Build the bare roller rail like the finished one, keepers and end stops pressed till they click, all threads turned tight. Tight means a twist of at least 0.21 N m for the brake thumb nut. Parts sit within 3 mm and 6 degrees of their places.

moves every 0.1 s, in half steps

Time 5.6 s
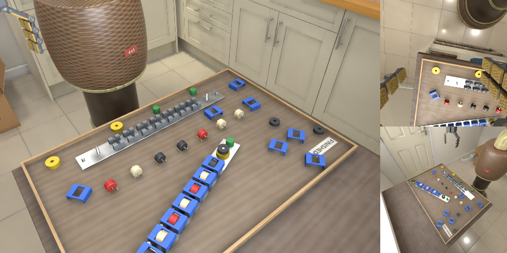C542 R396586401500600500562500578132e405448479

R500496504
B503500500
R499496502 B511500500
B521500500
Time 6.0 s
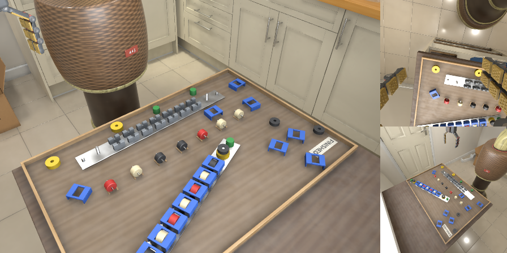C542 R398585399500600499562500578132e407448478

B528500500
B531500500
B530500500
B524500500
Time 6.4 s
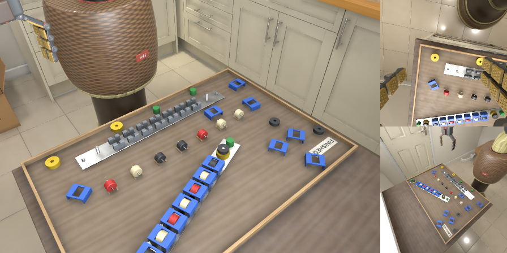C542 R409586390500600500562500578132e417448470

B513500500
hold
hold
hold
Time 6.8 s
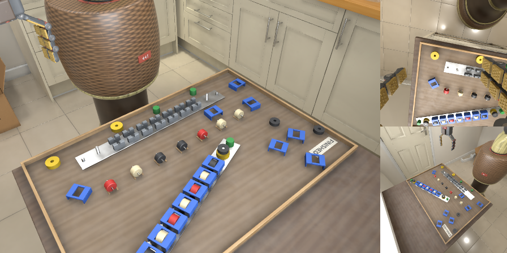C542 R409585390500600499562500578132e419447469

hold
R508500497
hold
hold
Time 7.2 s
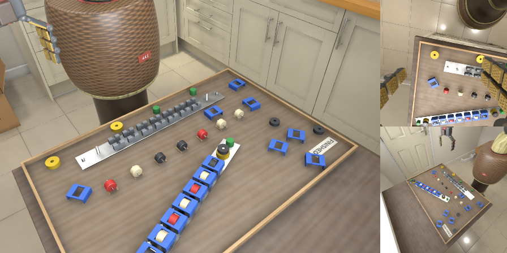C542 R410586389500600500562500578132e419448468

hold
R498514499500512500460
R500534491500528500460
R501562483500544500460
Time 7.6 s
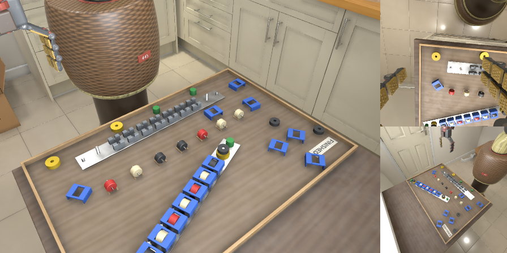C542 R410591388500600500573500569131e419450465

R500582476500556500500
R500602471498564499460
R500610471498570499460
R499608475497570501460
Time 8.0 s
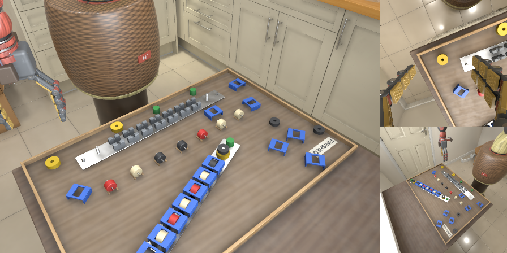C542 R410614381500600501597499526100e417462449

R500594476497564501460
R500572482497552501460
R499552488497540501462
R502530492498526499500
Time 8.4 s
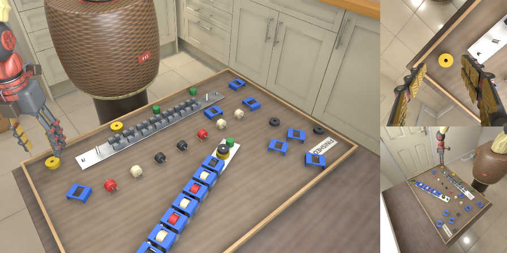C542 R410630377500600501599500490063e417475439

R501516498498514499500
R498504499
R499500502
hold
R501496503500500500500
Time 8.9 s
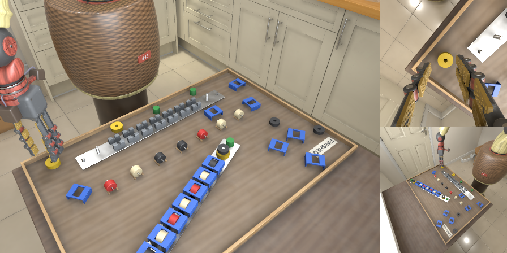C542 R410631376500600500599500486048e416477437

R500498504
R502510505
R503524508
R502530505
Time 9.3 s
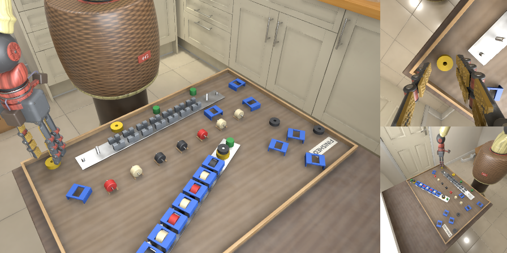C542 R410635377500600500599500486048e417479436

R501528503500500500460
R500520504500500500460
R500510504498500499460
hold
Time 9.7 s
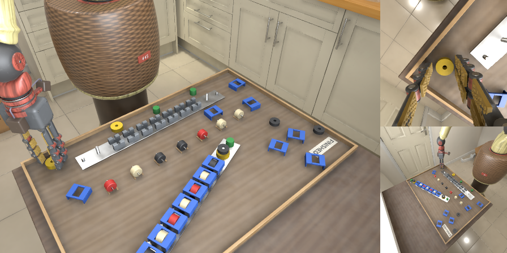C542 R411640377501600500599499486040e416482434

R500498504500500500460
R499496502499500502464
hold
R501496503500500500500
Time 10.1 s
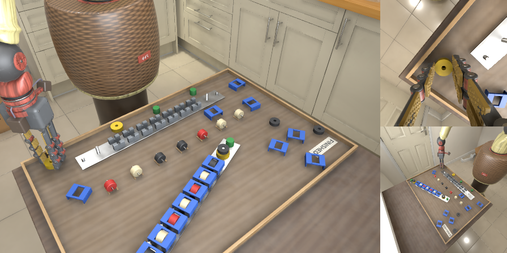C542 R411639377500600500599500486033e417482434

hold
hold
hold
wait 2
R497494505
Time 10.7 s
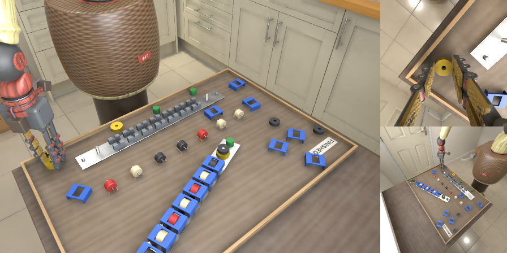C542 R411639377500600500599500486032e417482434

hold
R500494504
hold
hold
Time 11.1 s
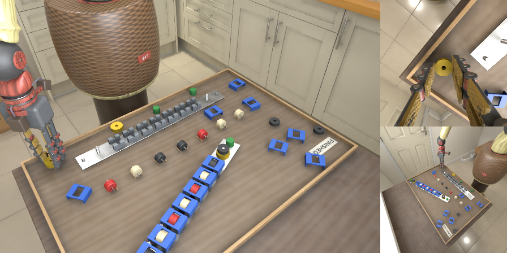C542 R411639377500600500599500486032e416482434

R499482502
R503468504500502500500
R514458507500508500500
R532458513500514500500
